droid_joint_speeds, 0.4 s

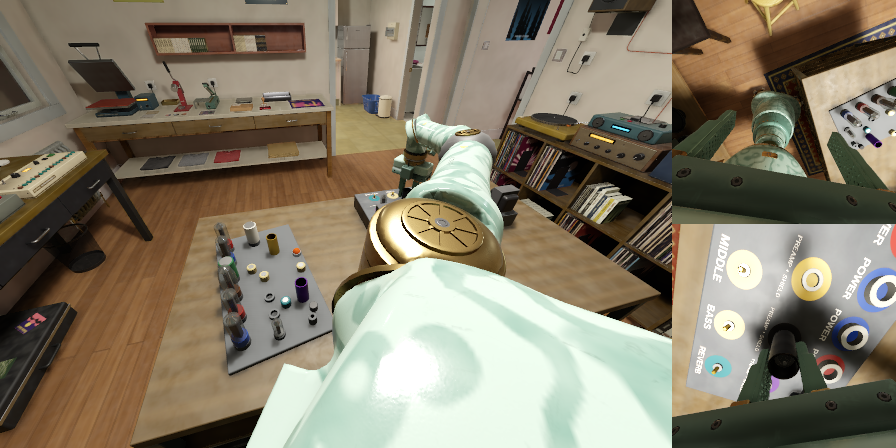R joints 101 108 -110 41 -108 95 16, 67 -813 109, 0 0 -100, -93 38 0, 29. L joints 136 10 -104 86 164 -107 104, 410 13 376, 0 0 -100, 0 -100 0, 110. Torso joints 377. Base. Head -72 39. Camera 74 -73 546, 24 -74 -63, -95 -31 0

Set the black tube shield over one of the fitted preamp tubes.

[0.07, -0.03, -0.11, -0.06, 0.06, -0.04, -0.01, 1.00, 0.00, -0.01, 0.00, -0.01, 0.00, 0.00, 0.00, 0.00, 0.000, 0.000, 0.000, 0.000, 0.00, 0.00]
